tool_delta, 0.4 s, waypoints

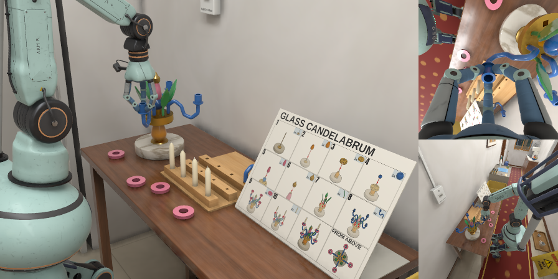R -214 454 1395, 0 100 3, 87 -2 50, 18, tips 0 -16 146, 14 8 146, -16 9 146. Base. Camera 669, 0 38 93, 100 1 0

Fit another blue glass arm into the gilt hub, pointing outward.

R501500502500500500486t500516492i481487487m520489487 B500500500
